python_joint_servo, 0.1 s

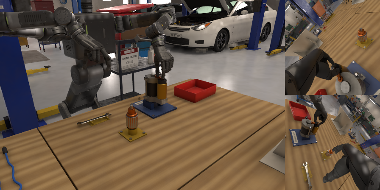R joints 124 73 -111 126 -91 59 -156, 402 -246 1081, 0 0 -100, 86 50 0, 94, tips 15 -8 124, 24 101 126, 7 102 125, -10 40 66, -21 39 59. L joints 103 28 -106 99 67 -55 59, 528 34 1001, 0 1 -100, -92 39 0, 9, tips 24 -31 124, 15 -65 126, 6 -43 74, -10 -40 66, -21 -39 59. Torso joints 322. Base. Camera 1147 -739 1312, -64 66 -39, 72 69 -2
right.servo_j([2.168, 1.281, -1.946, 2.194, -1.587, 1.026, -2.716])
right.gripper.move(0.094)
right.move_thumb(0.015, -0.008, 0.124)
right.move_index(0.024, 0.101, 0.126)
right.move_middle(0.007, 0.102, 0.125)
right.move_ring(-0.010, 0.040, 0.066)
right.move_little(-0.021, 0.039, 0.059)
left.servo_j([1.792, 0.485, -1.851, 1.723, 1.165, -0.961, 1.029])
left.gripper.move(0.009)
left.move_thumb(0.024, -0.031, 0.124)
left.move_index(0.015, -0.065, 0.126)
left.move_middle(0.006, -0.043, 0.074)
left.move_ring(-0.010, -0.040, 0.066)
left.move_little(-0.021, -0.039, 0.059)
torso.move(0.322)
base.move(0.000, 0.000, 0.000)

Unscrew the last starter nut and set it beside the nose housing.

right.servo_j([2.163, 1.278, -1.949, 2.195, -1.594, 1.021, -2.714])
right.gripper.move(0.095)
right.move_index(0.024, 0.102, 0.125)
right.move_ring(-0.010, 0.041, 0.066)
left.servo_j([1.755, 0.536, -1.826, 1.644, 1.414, -0.799, 0.477])
left.gripper.move(0.010)
left.move_thumb(0.012, -0.029, 0.124)
left.move_middle(0.006, -0.044, 0.073)
left.move_ring(-0.010, -0.041, 0.066)
torso.move(0.324)
base.move(0.000, 0.000, 0.001)
